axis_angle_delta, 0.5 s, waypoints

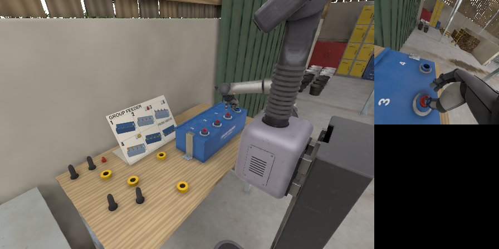R 442 -491 217, 31 -16 -94, -49 -87 -1, 23, tips 12 19 105, 21 54 106, 5 55 105, -8 34 50. Base. Camera -56 484 713, 57 -65 -50, -75 -66 0

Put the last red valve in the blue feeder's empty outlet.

position: 1.3 -1.8 6.0; rotation: -0.47 -0.57 -0.68 2.9; gripper: 4.0; thumb: 0.0 -0.6 0.0; index: -0.1 1.2 -0.1; middle: 0.0 1.0 -0.1; ring: 0.0 -0.1 0.5
base: 0.0 0.0 0.0
